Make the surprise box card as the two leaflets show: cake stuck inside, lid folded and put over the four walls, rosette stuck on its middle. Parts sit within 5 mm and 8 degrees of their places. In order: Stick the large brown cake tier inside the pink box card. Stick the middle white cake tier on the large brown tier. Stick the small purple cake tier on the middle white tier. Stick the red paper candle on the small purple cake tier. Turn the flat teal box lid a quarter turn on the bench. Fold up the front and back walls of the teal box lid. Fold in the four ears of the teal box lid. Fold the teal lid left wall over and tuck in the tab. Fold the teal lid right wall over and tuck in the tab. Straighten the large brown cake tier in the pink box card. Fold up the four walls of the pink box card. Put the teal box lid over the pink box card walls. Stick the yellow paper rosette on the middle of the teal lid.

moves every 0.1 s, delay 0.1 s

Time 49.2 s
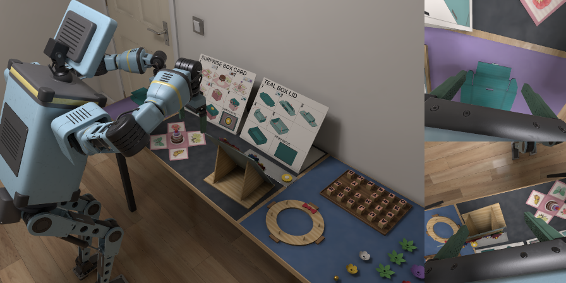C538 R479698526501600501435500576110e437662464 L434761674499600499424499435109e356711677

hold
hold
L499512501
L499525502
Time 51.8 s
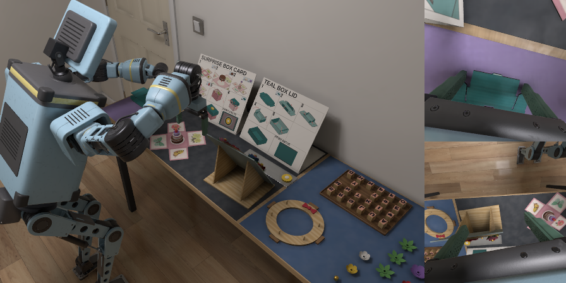C538 R478700523501600501422500562110e436664462 L433777675500600500425500434109e356718675

R497506492500481501500e498508493
R497508492500479501500e497509492
R496508492500477500500e497510492
R496509492501475500500e497512491
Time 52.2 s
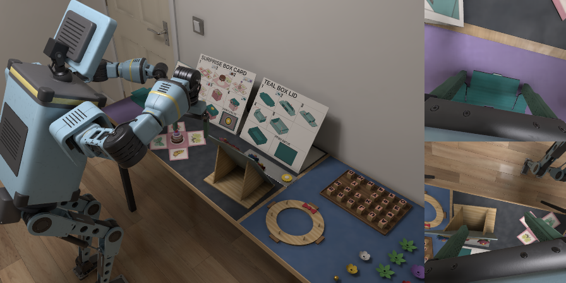C538 R477703520500600501407499537110e435667459 L433777675500600500425500434109e356718675

R496510492501474501500e498512492
R495511493501472501500e499512493
R495512495500470501500e499513493
R495512496501469500500e500514494
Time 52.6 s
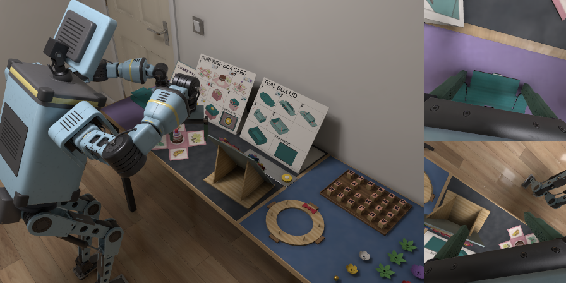C538 R475707517498600502400499497110e434673455 L433777675500600500425500434109e356718675

R494512497501468500500e500515494
R494511498501467500500e500514495
R494512499501466501500e502516496
R495512500501466501500
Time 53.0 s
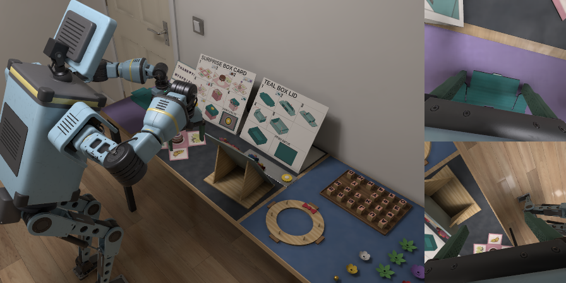C538 R473713515498600502413499451110e434679453 L433777675500600500425500434109e356718675

R495511502501466500500
R494511503502466500500e502512498
R494510504502465500500e504515499
R495510505501466499500e505515500
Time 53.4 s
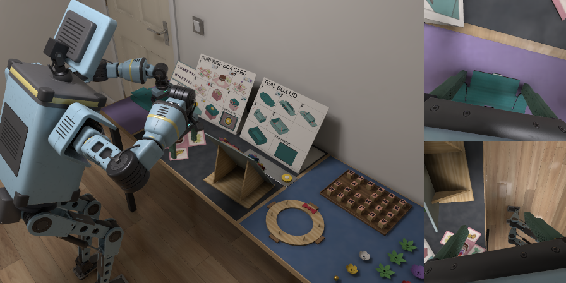C538 R470717516496600502448500414110e435685452 L433777675500600500425500434109e356718675

R495509506501467499500e505512501
R495508506501468499500e506511503
R495507506501469499500e505510502
R495507506501471499500e505509503
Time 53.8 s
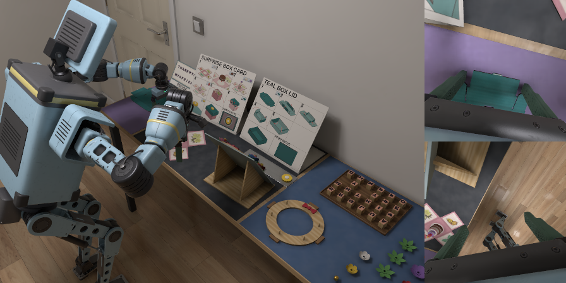C538 R468721519497600502495501400110e437690452 L433777675500600500425500434109e356718675

R496506506500472499500e505507503
R496505506500474499500e507508505
R497504506500477499500
R497503506500479499500
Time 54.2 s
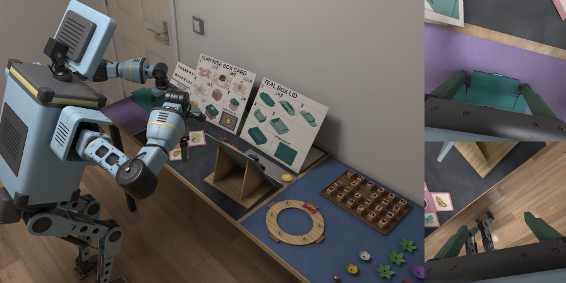C538 R466724521498600501534501406110e440694453 L433777675500600500425500434109e356718675

R497503505500482499500
R498503504500484499500
R498502503500487500500
R499501503500490500500
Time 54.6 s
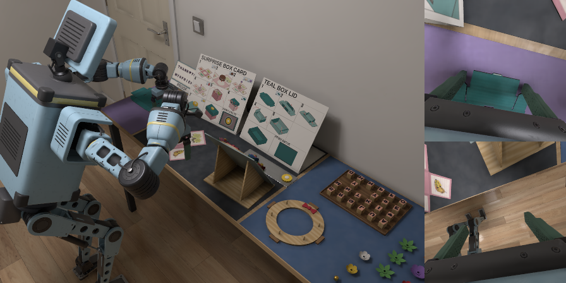C538 R465725523500600500558500418110e441695454 L433777675500600500425500434109e356718675

R499501502500493499500
R499501501500496499500
hold
hold
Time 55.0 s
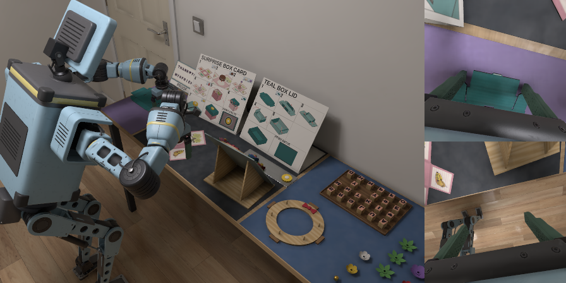C538 R464725524501600500565500424110e442696455 L433777675500600500425500434109e356718675

L500501500500500500478
hold
hold
L500501500
hold
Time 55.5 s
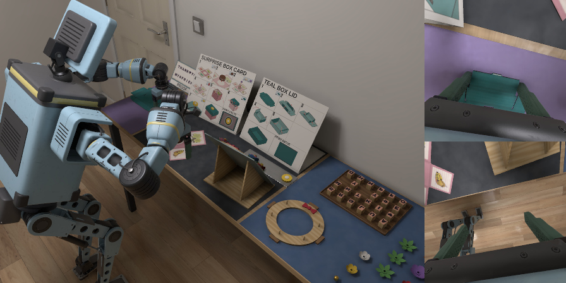C538 R464725524500600500565500424110e442696455 L433777675500600500425500434091e356718675

L500501500500500500494
R501505499e499501498 L501500499500498500500
R503517494e490496492 L502497496500494500500
R504530489 L503494492500490500500
R505542486501500500500 L503495489500486500500
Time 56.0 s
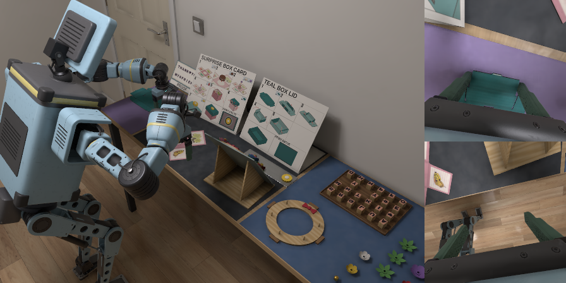C538 R465728523500600500565500424110e440695453 L434777674500600500427500431091e357718675

R505549486 L503498488500484500500
R504551490503501498500 L503500489500483500500
R503552494504502495500 L502500490500483500500
R502552498505502494500 L500500491500483500500
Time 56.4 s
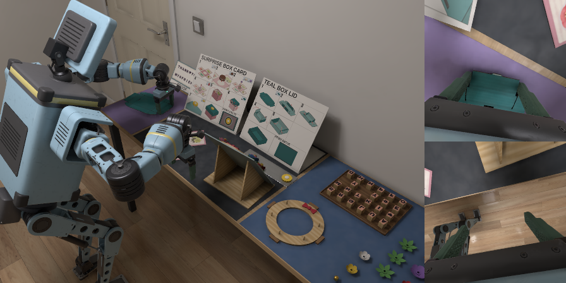C538 R468748518501600502565501424110e432690448 L435775669500600500445500417091e358718673

R501552501505503492500e498501498 L499500491500483500500
R500553504506504490500e501505499 L498500491500483500500
R498549507507505488500 L498500492500484500500
R495541509508505487500 L497500494500486500500
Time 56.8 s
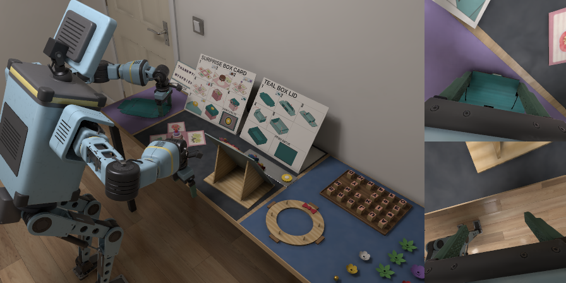C538 R469771518513599509561499421110e431690448 L435775665500600500468500405091e358719673

R494534510508506487500 L497500495500488500500
R493530510507507487500 L497500496500489500500
R493525511507507486500 L497500496500490500500
R493521511507507485500 L496500496500491500500
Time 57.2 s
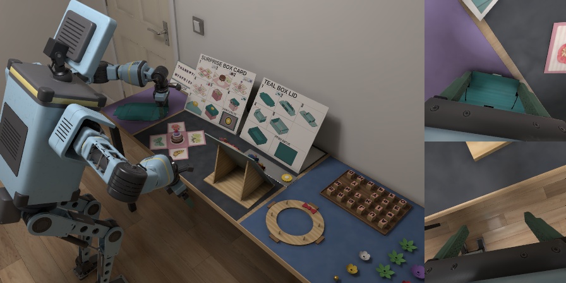C538 R466787522531593518554498416110e434693449 L434775663500600500486500401091e357720673

R493519512507507485500 L496500496500491500500
R492519513508507484500 L495500496500490500500
R491518515509507482500 L494501496500489500500
R489516517509507480500 L493501495500489500500
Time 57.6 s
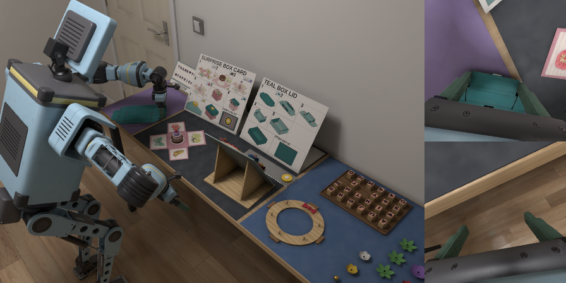C538 R462796527553582523544497410110e440704453 L432775661500600500501500400091e356721674

R486514522510507476500 L492500494500488500500
R482512527512506472500e513575543 L490500494500485500500
R477508531512505469500 L488500493500483500500
R474501534512503468500 L486500492500483500500
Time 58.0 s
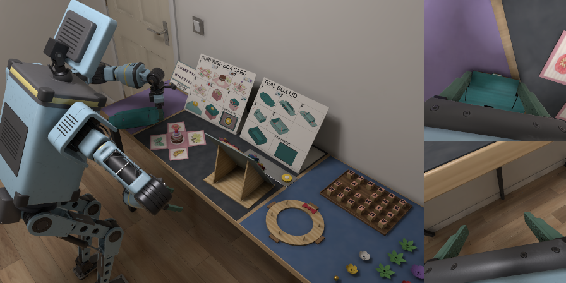C538 R456803536579555528535499406110e447729467 L429775659500600500520500402091e353723676

R470496535512500468500e474569539 L485499492500483500500
R468492537511498468500e463560530 L484500492499483501500
R465489539511495469500e459550524 L483500491499483501500
R464485541512491471500e460540520 L482501491500483500500
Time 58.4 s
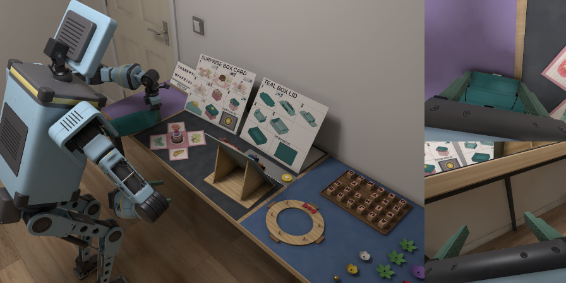C538 R442802550594508534534501406110e437759484 L423775655500600500544500410091e349725679

R463482541512488474500e465530516 L483502491500485500500
R462481541512485477500e469522514 L486505492500488500500
R467482537510485481500e475516511 L491504495500493500500
R473485530508487484500e480512507 L496503498500497501500
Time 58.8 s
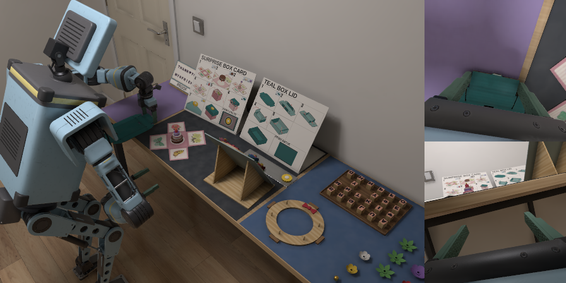C538 R426795567583466545549502413110e421773491 L416776651500600500563500422091e344728681

R482490519505491490500e487507504
R492496508502496496500 L501500500500500500500
hold
hold
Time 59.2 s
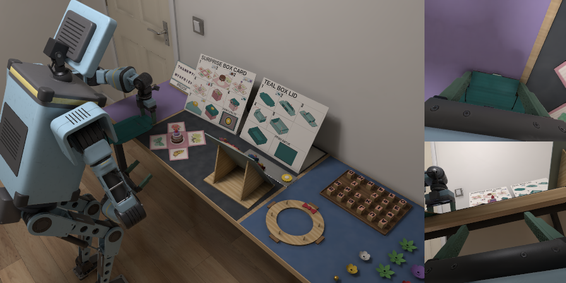C538 R417791576570450551560501420110e415776493 L415777651500600500565500424091e344728681

hold
hold
L500500500500500500511
hold
hold
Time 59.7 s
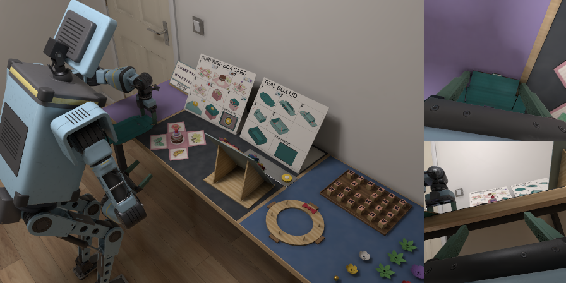C538 R418791576570450551560501420110e415776493 L415777651500600500565500424101e344728681

hold
L500499500
L500494500
L500489500
hold
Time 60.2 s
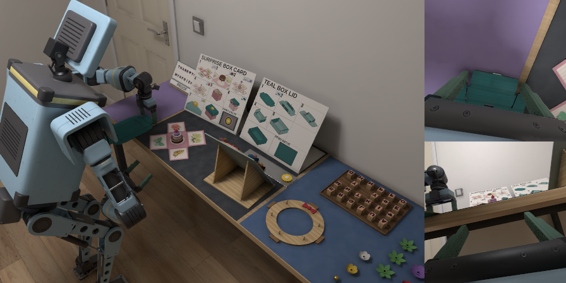C538 R418791576570450551560501420110e415776493 L415775651500600500565500424102e344728681

L499498500
hold
L500500500
R498500503 L498500498500500500460
R492500512500499499500e488506503 L489499490500500500460
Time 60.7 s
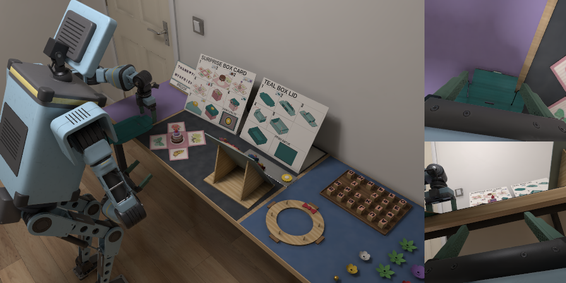C538 R418791576570450551560501420110e415776493 L415774651500600500565500424102e344727681

R486500522501498498500e482510510 L478497482500500500460e491500506
R479500531501496498500e483511521 L468496475500500500460
R475499537501496497500e485511530 L463496470500500500460
R475498537500497497500 L461498468500500500473
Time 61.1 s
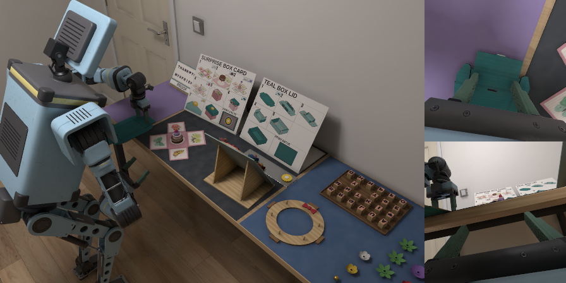C538 R412791584567448553562500422110e409780498 L406773644500600500565500424057e340727683

R476498536499497497500 L463500470e492501504
R478497533497498496500 L472507477e495496504
R479496531496499496500 L482514486e496501501
R481496528495499497500 L492518494e497507499
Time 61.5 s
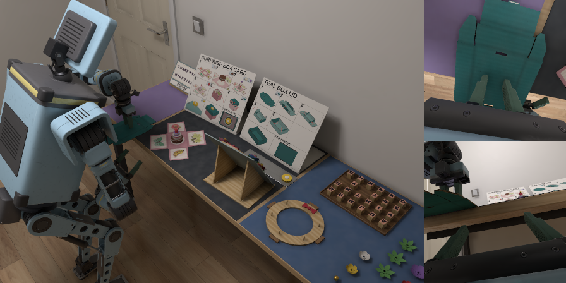C538 R401790599562446556565496424110e403783510 L392773631501600500565500424030e337728684

R482496527495499496500 L498517498
R482497527495500496500 L499513499
R483497527495500496500
R484497525496500497500
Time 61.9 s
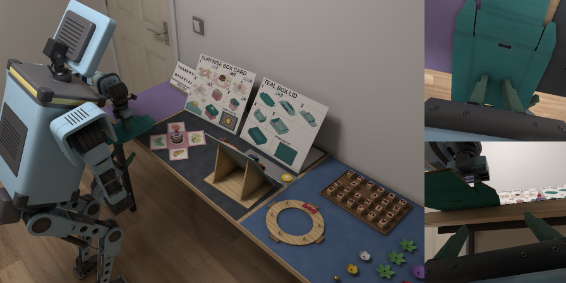C538 R392789611559446560564487425110e397785519 L390776630501600501565500424030e336729685

R486497521496500497500
R492498513
hold
hold
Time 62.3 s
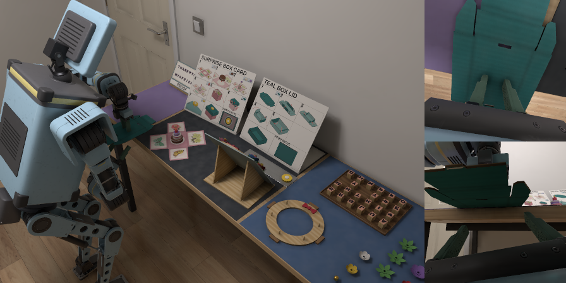C538 R386787619557447562563480425110e393785525 L390776630501600501565500424030e336729684

hold
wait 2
R502500500
hold
hold
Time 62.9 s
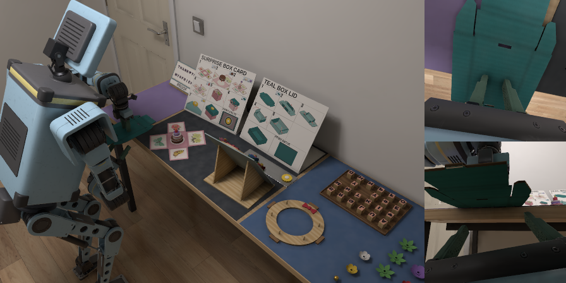C538 R387787619557447563564480425110e393785525 L390776630501600501565500424030e336729684

R502499502
R506494506499499499500
R510488509497498498500
R509486507496499497500
